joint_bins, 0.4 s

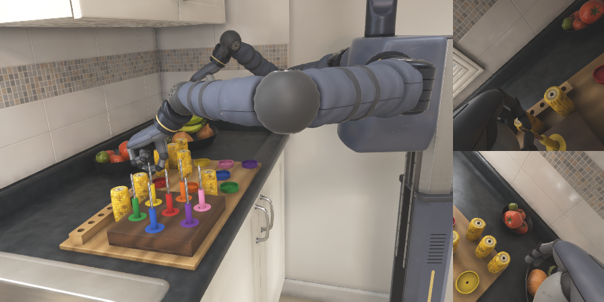R joints 67 53 -42 113 -121 96 -138, 547 -268 222, 0 0 -100, 100 1 0, 79, tips 15 -1 124, 23 91 125, 6 95 125, -10 40 66, -21 39 60. L joints 95 46 -99 101 59 -55 52, 627 169 129, 10 0 -99, -97 24 -10, 0, tips 17 -37 106, 19 -53 108, 7 -45 65, -10 -42 58, -21 -41 53. Torso joints 732. Base. Camera 353 971 437, 9 -95 -31, -100 -8 -6

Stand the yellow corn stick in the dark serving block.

106 115 108 132 103 102 134 168 128 133 128 128 124 128 128 124 128 128 128 128 128 128 128 130 128 129 127 131 126 126 14 128 134 128 128 123 127 128 128 128 128 129 128 128 128 128 128 128 128 128
